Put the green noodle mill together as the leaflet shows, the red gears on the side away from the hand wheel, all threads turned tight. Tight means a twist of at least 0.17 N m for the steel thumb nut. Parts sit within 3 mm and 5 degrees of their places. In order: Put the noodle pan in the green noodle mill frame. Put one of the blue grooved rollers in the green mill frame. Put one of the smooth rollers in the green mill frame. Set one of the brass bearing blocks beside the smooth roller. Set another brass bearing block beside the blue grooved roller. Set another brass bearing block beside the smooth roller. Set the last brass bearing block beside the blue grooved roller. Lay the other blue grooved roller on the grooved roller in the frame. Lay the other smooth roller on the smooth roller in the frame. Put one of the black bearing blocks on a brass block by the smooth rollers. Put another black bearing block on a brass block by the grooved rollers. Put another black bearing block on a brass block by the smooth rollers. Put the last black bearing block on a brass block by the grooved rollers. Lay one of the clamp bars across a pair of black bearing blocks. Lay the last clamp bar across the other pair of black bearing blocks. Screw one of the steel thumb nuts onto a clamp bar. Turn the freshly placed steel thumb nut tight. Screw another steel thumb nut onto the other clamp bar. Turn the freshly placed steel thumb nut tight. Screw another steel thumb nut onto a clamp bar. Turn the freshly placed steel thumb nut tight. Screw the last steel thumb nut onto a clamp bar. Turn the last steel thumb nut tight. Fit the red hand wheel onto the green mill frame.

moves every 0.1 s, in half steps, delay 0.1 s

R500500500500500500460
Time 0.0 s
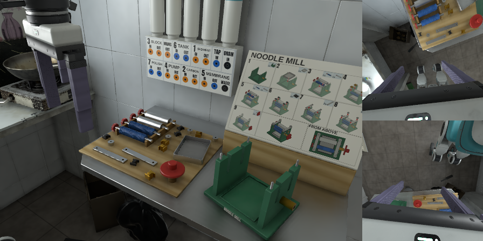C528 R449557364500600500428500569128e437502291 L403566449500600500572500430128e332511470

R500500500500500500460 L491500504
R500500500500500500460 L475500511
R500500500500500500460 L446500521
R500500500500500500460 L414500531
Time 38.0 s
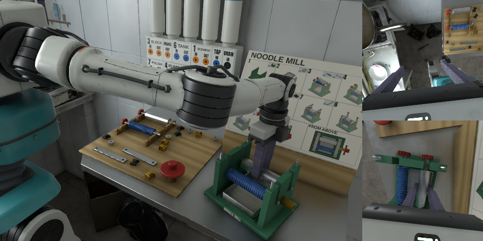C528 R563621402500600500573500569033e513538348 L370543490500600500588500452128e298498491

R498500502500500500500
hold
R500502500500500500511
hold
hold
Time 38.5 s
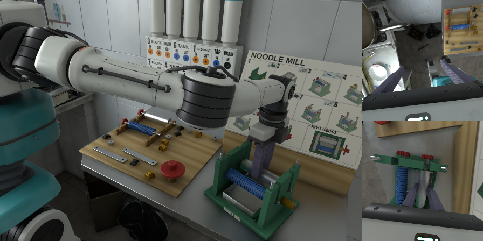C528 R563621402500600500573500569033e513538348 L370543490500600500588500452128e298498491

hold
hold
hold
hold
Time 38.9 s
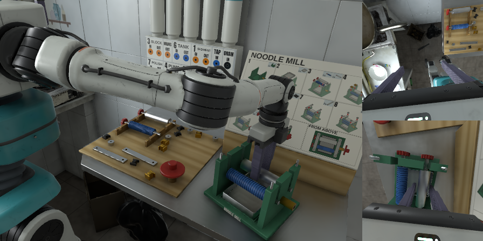C528 R563621402500600500573500569044e513539348 L370543490500600500588500452128e298498491

hold
R500486500
R500466500
R500436500
R500414502
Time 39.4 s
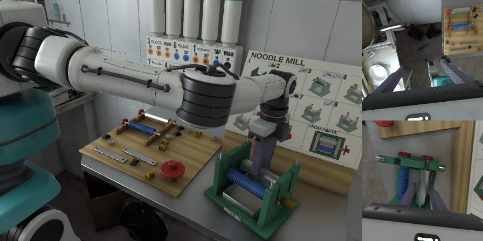C528 R563614402500600500573500569044e513537347 L370543490500600500588500452128e298498491

R493418505500504500500
R481432510500510500497
R457448530500522502500
R428460552500536502500
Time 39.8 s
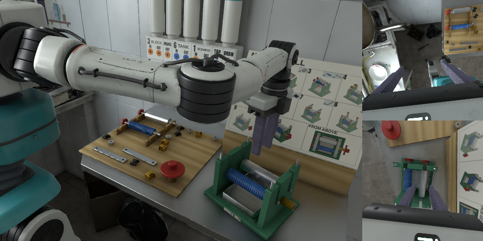C528 R558598405500600501579500562044e513534345 L370543490500600500588500452128e298498491

R406476568500548500500
R394490574500554500500
R392502575500556502500e511508533
R392512577500556502497e512516548
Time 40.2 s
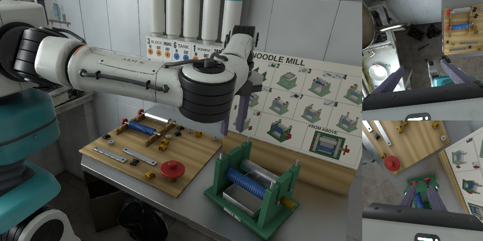C528 R539594419501600500595499532041e513535347 L370543490500600500588500452128e298497491

R392524577502556502500
R394536574502554502500
R397546572500552502500
R399552571500552500500
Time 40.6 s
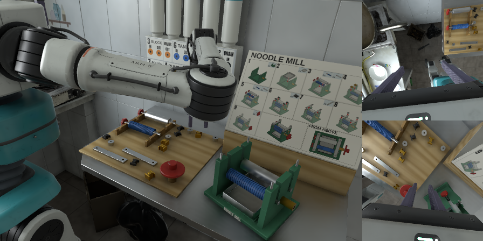C528 R515601436500600500600500491038e516540359 L370543490500600500588500452128e298497491

R404562568500552500500
R409570563502548500500
R425578554502540500500
R442580541502530500500
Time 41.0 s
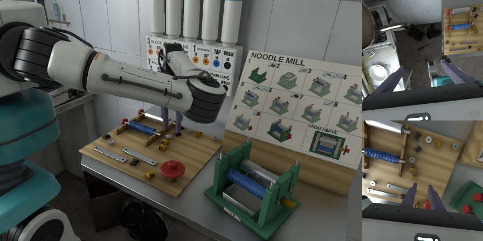C528 R492618451500600500588500452038e513554380 L370543490500600500588500452128e298497491

R464568523502518500500
R485550511502508500500
R497532504
R500518500
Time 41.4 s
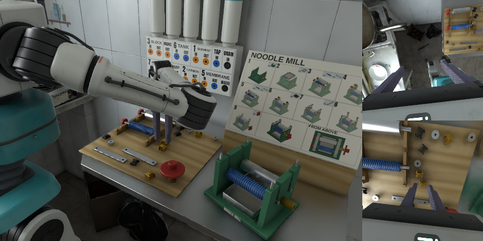C528 R487630455500600500583500445038e510560383 L370543490500600500588500452128e298497491

R500508500
hold
hold
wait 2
R500512500e501496504
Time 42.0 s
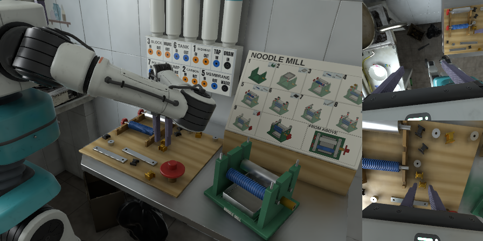C528 R487631455500600500583500445038e510560383 L370543490500600500588500452128e298497491

R500524500
R500522502
R500518500
R500508500500498500500
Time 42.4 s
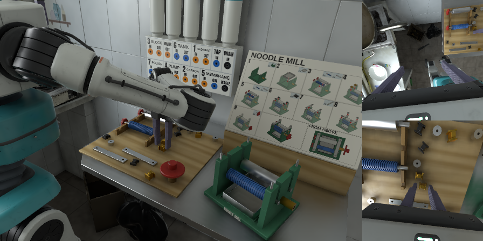C528 R487634455500600500583500445038e510561383 L370543490500600500588500452128e298498491

R500502500
hold
R500500500500500500462
hold
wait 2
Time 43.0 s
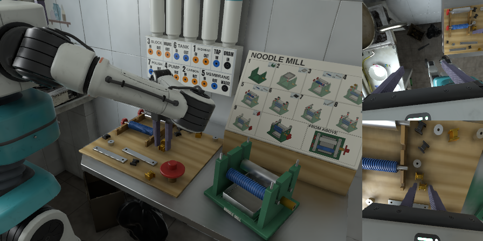C528 R487636455500600500584500446038e510561384 L370543490500600500588500452128e298498491

hold
hold
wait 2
R500486500
R505470497
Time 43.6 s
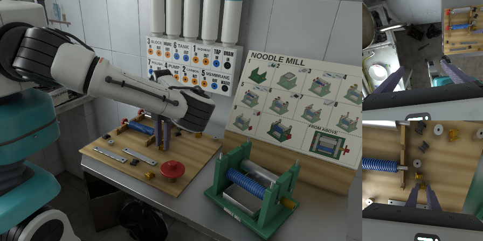C528 R487636455500600500584500446024e510561384 L370543490500600500588500452128e298498491

R522448484500502500500
R541432470500504500500
R561428454500504502500
R576430440498506502500
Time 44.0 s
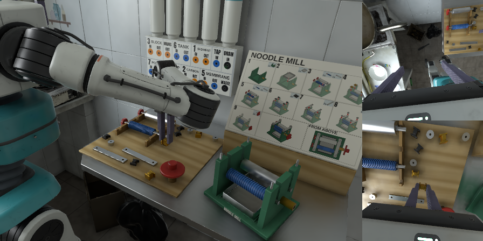C528 R492625451500600501583500444024e513556379 L370543490500600500588500452128e298498491

R585434434498506500500
R588440433498506500500
R590446433500508500500
R592450432500508500500
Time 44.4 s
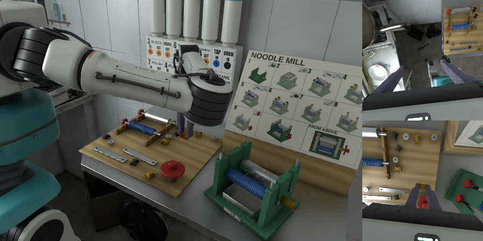C528 R513609435499600500580501440024e515542358 L370543490500600500588500452128e298498491

R593454430498508500500
R593460428498508500500
R595466426500506500500
R598472425500506498500
